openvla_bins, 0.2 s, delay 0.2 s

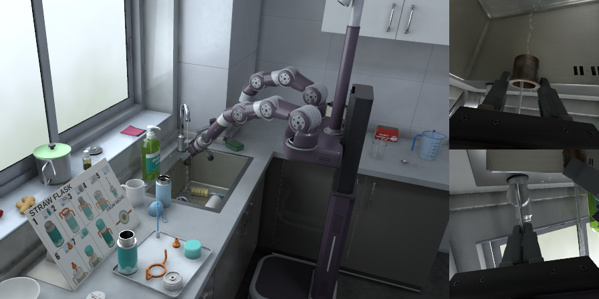R -146 -99 2264, -95 30 1, 13 44 -89, 7. L -199 39 2187, -55 47 69, -64 29 -71, 48. Base. Camera 995, 6 -90 -42

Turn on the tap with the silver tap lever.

128 128 128 128 128 128 0 128 128 128 128 128 128 103 128 128 128
